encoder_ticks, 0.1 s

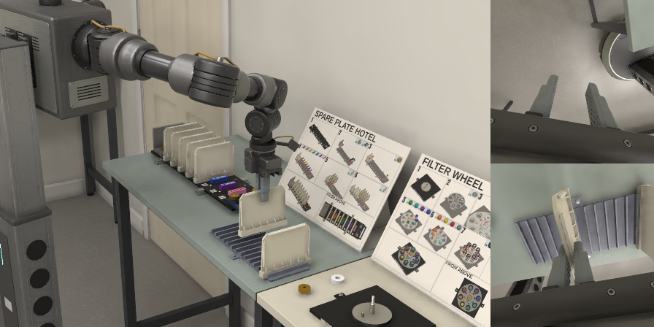R joints 93 90 -112 112 -73 -7 -59, 310 -572 143, 0 -1 -100, -18 -98 1, 7. L joints 107 60 -122 127 -72 -3 -70, 394 391 198, 0 0 -100, -68 -73 0, 40. Torso joints 876. Base. Camera -913 -1887 947, 62 70 -37, 75 -66 0
3109,3073,773,3325,1221,1964,1381,7,3271,2736,660,3489,1232,2015,1253,40,876,0,0,2048

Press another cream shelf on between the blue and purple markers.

3095,2979,791,3400,1209,1951,1546,0,3271,2738,660,3488,1233,2015,1251,40,876,0,0,2048
